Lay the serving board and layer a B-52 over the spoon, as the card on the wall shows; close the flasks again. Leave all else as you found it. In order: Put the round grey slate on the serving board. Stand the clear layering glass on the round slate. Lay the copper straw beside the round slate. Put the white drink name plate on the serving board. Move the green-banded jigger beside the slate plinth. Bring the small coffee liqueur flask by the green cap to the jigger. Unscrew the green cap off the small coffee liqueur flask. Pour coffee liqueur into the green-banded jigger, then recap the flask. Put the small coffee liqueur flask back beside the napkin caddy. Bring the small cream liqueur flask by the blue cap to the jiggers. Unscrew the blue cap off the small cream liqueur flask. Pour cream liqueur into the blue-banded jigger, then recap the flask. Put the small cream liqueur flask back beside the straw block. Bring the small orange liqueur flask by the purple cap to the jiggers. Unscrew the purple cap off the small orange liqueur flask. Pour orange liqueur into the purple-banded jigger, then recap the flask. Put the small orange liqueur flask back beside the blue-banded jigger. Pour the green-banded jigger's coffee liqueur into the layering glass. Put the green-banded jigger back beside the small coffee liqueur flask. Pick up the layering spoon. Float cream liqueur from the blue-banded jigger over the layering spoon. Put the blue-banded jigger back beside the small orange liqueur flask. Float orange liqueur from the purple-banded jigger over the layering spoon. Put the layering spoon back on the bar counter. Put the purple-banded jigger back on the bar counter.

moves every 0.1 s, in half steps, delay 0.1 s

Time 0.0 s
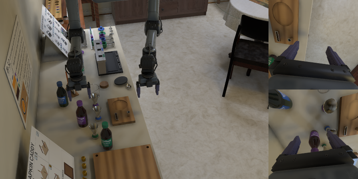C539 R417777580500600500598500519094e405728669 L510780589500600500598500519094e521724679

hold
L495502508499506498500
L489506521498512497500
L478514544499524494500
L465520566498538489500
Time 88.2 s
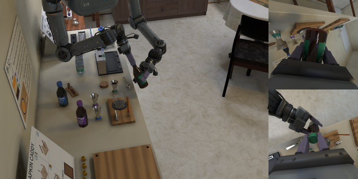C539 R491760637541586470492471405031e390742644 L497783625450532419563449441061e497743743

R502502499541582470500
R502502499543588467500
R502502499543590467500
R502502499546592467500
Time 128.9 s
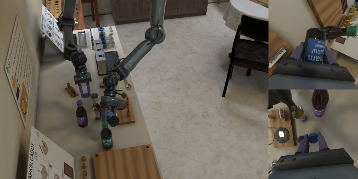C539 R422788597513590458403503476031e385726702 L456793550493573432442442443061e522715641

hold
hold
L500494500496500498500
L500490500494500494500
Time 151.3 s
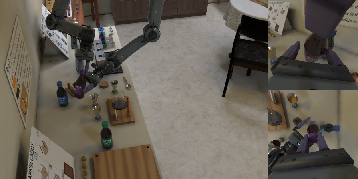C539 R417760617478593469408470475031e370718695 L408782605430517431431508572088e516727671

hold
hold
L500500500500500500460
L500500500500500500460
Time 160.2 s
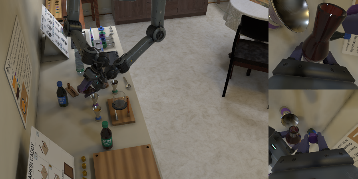C539 R417776601440579484459453422031e401718673 L410798620415547474449414511061e525729673

L493488504517500516500
L496486505518500515500
L496480505518500515500
L498480504516500514500
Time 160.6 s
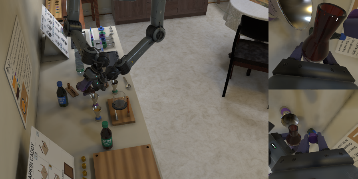C539 R417776601440579484459453422031e401718673 L409795621411540480459409499061e525729672

L498482501513500513500
L498486501511500510500
L498490501509500506500
L498492501506500506500
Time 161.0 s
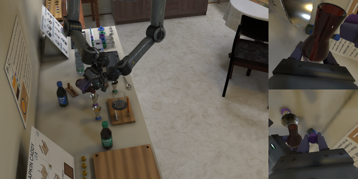C539 R417776601440579484459453422031e401718673 L408791622407534484467406490061e525729672

hold
hold
L500498500
hold
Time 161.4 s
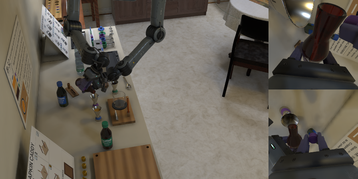C539 R417776601440579484459453422031e401718673 L408791622407532484469406488061e525729672

hold
hold
hold
L500496500503500501500
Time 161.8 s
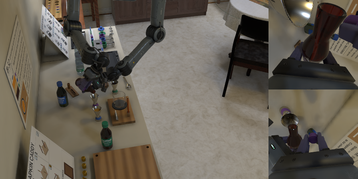C539 R417776601440579484459453422031e401718673 L408791622407532484469406488061e525729672

L500494500504500502500
hold
hold
hold
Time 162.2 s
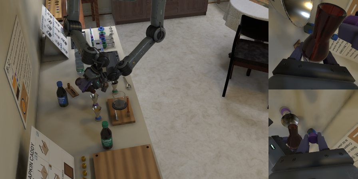C539 R417776601440579484459453422031e401718673 L408790622406532485470405487061e525729672

hold
L500498500501500502500
hold
L499496498501500502500
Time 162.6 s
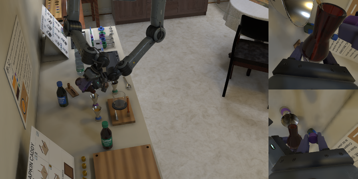C539 R417776601440579484459453422031e401718673 L408790622406531485471405486061e525729672

hold
L500498500
hold
hold
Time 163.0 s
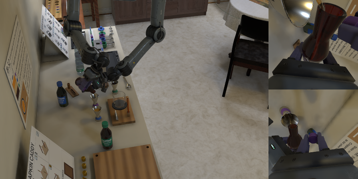C539 R417776601440579484459453422031e401718673 L408790622406531485471405486061e525729672

hold
hold
hold
L500496500503500501500
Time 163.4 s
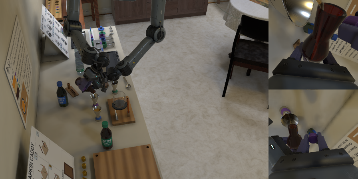C539 R417776601440579484459453422031e401718673 L408790622406531485471405486061e525729672

hold
hold
hold
hold
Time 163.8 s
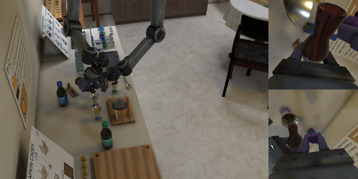C539 R417776601440579484459453422031e401718673 L408789622406531485472405485061e525729672

hold
hold
L499498498501500502500
hold
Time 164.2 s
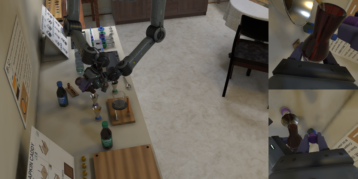C539 R417776601440579484459453422031e401718673 L408789622406530485472405485061e525729672

hold
hold
hold
L500498500
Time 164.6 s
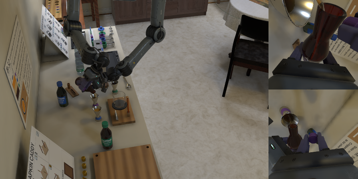C539 R417776601440579484459453422031e401718673 L408789622406530485472405484061e525729671

hold
L500498500
hold
hold
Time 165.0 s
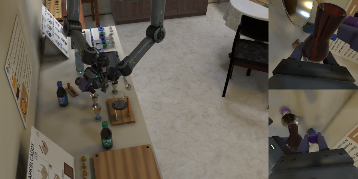C539 R417776601440579484459453422031e401718673 L408789622406530485472405484061e525729671

hold
hold
hold
hold
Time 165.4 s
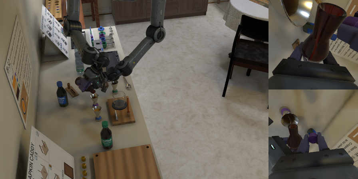C539 R417776601440579484459453422031e401718673 L408789622406530485472405484061e525729671

hold
hold
hold
L502504499495500496500
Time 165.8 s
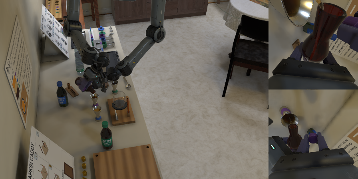C539 R417776601440579484459453422031e401718673 L408789622406530485472405484061e525729672

L502510499490500492500
L502518499485500488500
L501522497481500484500e495500508
L502522496480500482500e496500509
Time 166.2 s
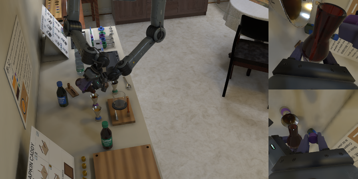C539 R417776601440579484459453422031e401718673 L408792622408535483465406493061e525729672

L504520495482500483500e499502506
L505512497489500490500
L502504499
hold
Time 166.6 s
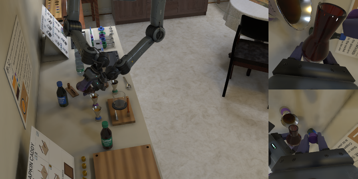C539 R417776601440579484459453422031e401718673 L409796621412542479456410503061e525729673

hold
hold
hold
hold
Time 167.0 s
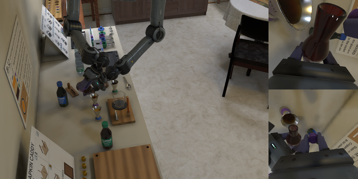C539 R417776601440579484459453422031e401718673 L409796621412542479457410503061e524729673

hold
hold
R502494499494502494500
R506484501485504488500 L502498499499500498500
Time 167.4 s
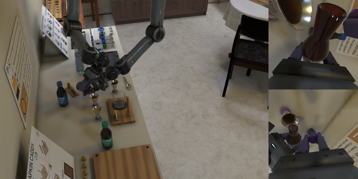C539 R417776601441579484458453422031e400719674 L409796621412542479457410503061e524729673

R510466513475508478500 L502502499495500496500
R515448524468514468500 L501504497491500494500
R518434541470518462500 L500504496485500488500
R515426552476522461500 L495502489477500481500
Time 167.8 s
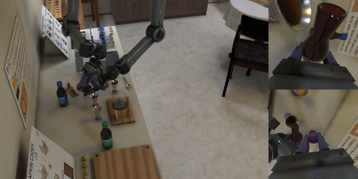C539 R420767605456585472443449436031e397725689 L409797620414545476453412507061e525729673

R505428558484524463500 L480486486471500483500
R496436559489524467500 L460468485468502487500
R489456547493518474500 L460464485467502488500
R486476530497512483500 L470470486467502488500
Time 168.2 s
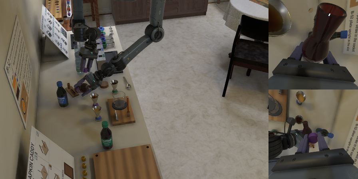C539 R421752617475591467420461453031e409730709 L403793617419548467443423527061e521728673

R492490514500508493500 L483480487467502488500
L489484486465502489500
R500500500 L497490488465500489500
L504492488468500489500
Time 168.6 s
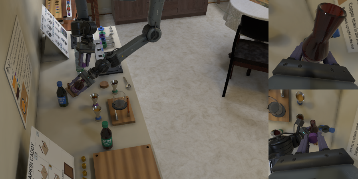C539 R419750620478592468416466457031e412730712 L400789614423545455437438547061e518728672

L510496489468502489500
L513498487467502488500
L516498488467502488500
L516498488466502490500
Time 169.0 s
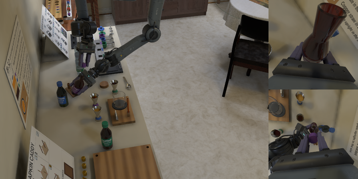C539 R419750620478592468417466457031e412730712 L402788612426540445432458561061e518728672

L518498487466500490500
L515494486468500489500
L512490485467502488500
L511486484467502488500
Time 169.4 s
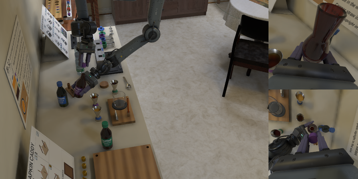C539 R419750620478592468417466457031e412730712 L406787609429530436430481569061e518728671

L506482482468500489500
L501480483469500491500
L499482487477502493500
L499488491486502497500
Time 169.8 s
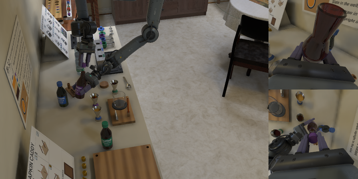C539 R419750620478592468417466457031e412730712 L407783605430520431430504572061e515727669

L501494494494500499500
hold
L500498500
hold
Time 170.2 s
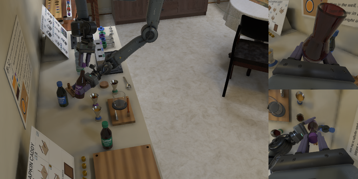C539 R419750620478592468417466457031e412730712 L407782604430518431431508572061e515727669

R500502500
R497512495
R495522491
R493530488
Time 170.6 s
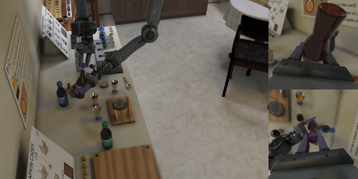C539 R419752620478592469417465457031e409730711 L407782605430518431431508572061e515727669

R492534486
R494528487
R495524489
R495520491
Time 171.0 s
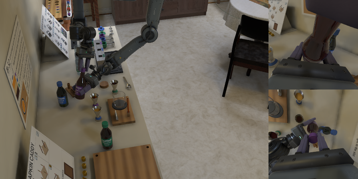C539 R418757617479592468417466457031e404730709 L407784604430519431431507572061e515727669

hold
hold
hold
R496506500
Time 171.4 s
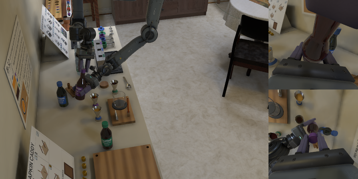C539 R418758617479592468416466457031e403730709 L407785604430520431431507572061e515727668

R496496505
R502482511
R504468514
R506466513
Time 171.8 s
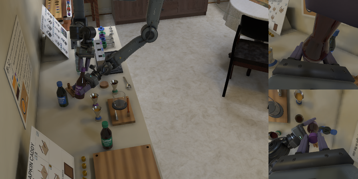C539 R418755618478592468417466457031e409730711 L407782604430518431431508572061e515727669

R504478510
R500488504
hold
hold
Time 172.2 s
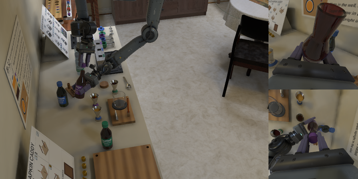C539 R419750620478592468417466457031e412730712 L407782604430518431431508572061e515727669

hold
R497512495
R496524490
R494532487
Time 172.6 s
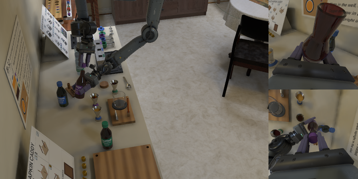C539 R419752620478592469417465457031e409730711 L407782604430518431431508572061e515727669

R493534485
R494528487
R496520490
R500510496
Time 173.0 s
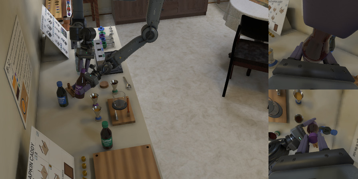C539 R417759617478592468417465457031e402730709 L407782604430518431431508572062e515727669

R498504497
hold
hold
L499494503498500501500
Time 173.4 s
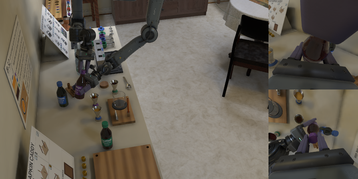C539 R418760616479593469416466457030e402730708 L407783604430518431431508572061e515727669

hold
hold
R499502498495518496500
R499502498490540487500
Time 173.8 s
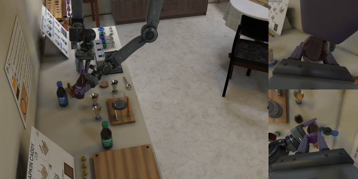C539 R418759616479593469416466458030e402730708 L407783604430518431431508572061e515727669

R496502498485564479500
R496502498479586470500
R499502498476596468500
R499502498476598468500
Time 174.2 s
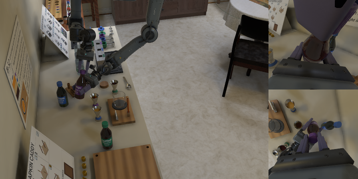C539 R418760616479593469402482512030e396729710 L407783604430518431431508572061e515727669

R499502498477598467500
R499502498476598468500
R499502498475598466500
R498502497475598466500
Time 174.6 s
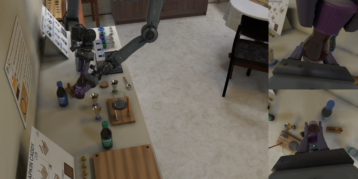C539 R417760616478592469436510576030e389728710 L407783604430518431431508572061e515727669

R501502497475598466500
R501502497475598466500
R499502498475598466500
R498502497475598466500
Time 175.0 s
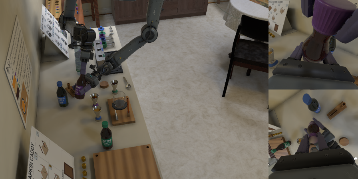C539 R417760617478593469509533594030e384726709 L407783604430517430431508572061e515727669

R500502496475598466500
R500502496475598466500
R500500496475598466500
R498500497473598467500
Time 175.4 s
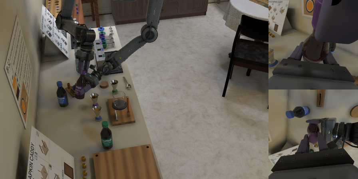C539 R417760617479593470576535554030e380725708 L407783604430518430431508572061e515727669

R500502496474598469500
R498502497475598466500
R500502496473600467500
R498500497474600469500
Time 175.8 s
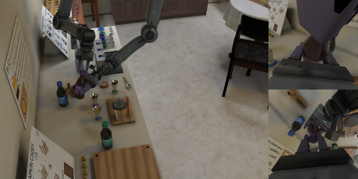C539 R418760617479593469597516481030e376723704 L407783604430517431431508572061e515727669

R497500495476598468500
R498502497476598468500
R498502497474598469500
R497502495474600469500
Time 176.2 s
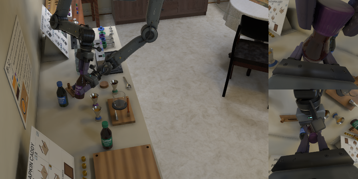C539 R418760617479593469558487420030e373721700 L407783604430517431431508572061e515727669

R497502495476600468500
R498502497474598469500
R498502497474598469500
R496502498476598468500
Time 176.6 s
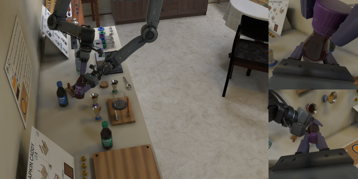C539 R417760617479593469484466408030e371719695 L407782604430517430431508572061e515727669

R498502497476598468500
R498502497477598470500
R498502497480582475500
R498502497484558482500
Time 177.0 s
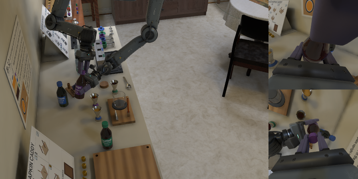C539 R417760616479593469421466449030e370716690 L407783604430517431431508572061e515727668

R499502498488540488500e496490482
R499500498493530493500
R498500497494522494500
hold
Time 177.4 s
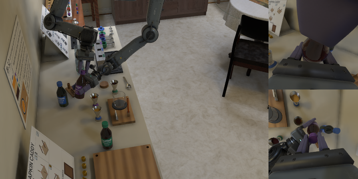C539 R417760616479593469409469471031e369715687 L406782604428518433433509574062e516727668

hold
hold
L502496499501494502526
L503498501
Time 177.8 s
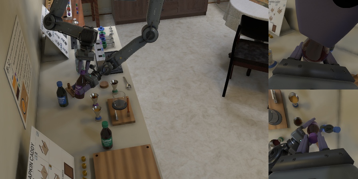C539 R417760616479592469409470472031e369715687 L406782604428518432433509574062e516727668

hold
hold
hold
hold
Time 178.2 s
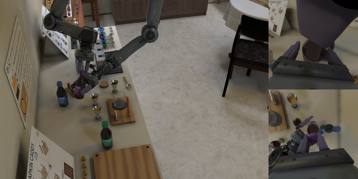C539 R417761616478592469408470476031e369715687 L407782605430518431431508572088e515727669

hold
hold
hold
R494494490507496500500 L511496510
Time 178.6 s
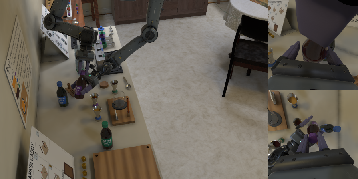C539 R417761616479592468408470475031e369715687 L407782605430518431431508572088e515727669

R487488480514492501500 L523494521e534510517
R485480460526486500500 L542492538
R480472444536478501500 L549488550
R487474437535478500500e564508459 L540490539
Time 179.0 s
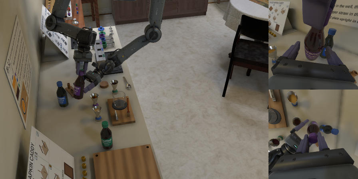C539 R414758610481597482410475463031e377716681 L413781611430518431431508572088e527729673

R497480441528480497500e580518474 L523494521
R502488442527480495500e593516476 L514496515
R510496428525476494500e595496451 L510498508
R520506415521474489500
